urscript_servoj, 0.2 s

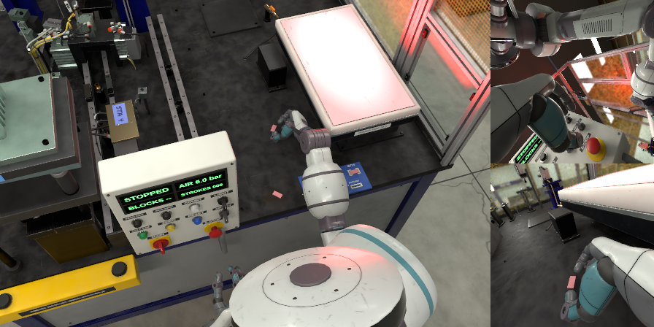R joints 22 12 33 98 17 -59 48, 684 -585 30, 62 33 -71, 43 -90 -5, 26, tips 24 26 133, 25 90 135, 9 54 92. L joints -12 29 -27 128 -24 43 -7, 335 -37 181, 78 -60 14, 48 44 -76, 50, tips 21 -23 153, 30 -93 154, 6 -93 154. Torso joints 539. Base. Camera -23 203 1413, 41 -36 -84, -68 -74 -1
servoj([0.3851, 0.2088, 0.5743, 1.7149, 0.2944, -1.0362, 0.8378]) # right
rq_move(200) # right
set_thumb([0.024, 0.026, 0.133]) # right
set_index([0.025, 0.090, 0.135]) # right
set_middle([0.009, 0.054, 0.092]) # right
servoj([-0.2135, 0.4998, -0.4741, 2.2290, -0.4239, 0.7419, -0.1159]) # left
rq_move(148) # left
set_thumb([0.021, -0.023, 0.153]) # left
set_index([0.030, -0.093, 0.154]) # left
set_middle([0.006, -0.093, 0.154]) # left
set_torso([0.539])
set_base([0.000, 0.000, 0.0000])

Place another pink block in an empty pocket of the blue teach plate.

servoj([0.4053, 0.2171, 0.5675, 1.6568, 0.2955, -1.0010, 0.8276]) # right
set_index([0.024, 0.090, 0.135]) # right
rq_move(147) # left
set_thumb([0.021, -0.022, 0.153]) # left
set_index([0.030, -0.093, 0.155]) # left
set_base([0.000, 0.000, 0.0001])
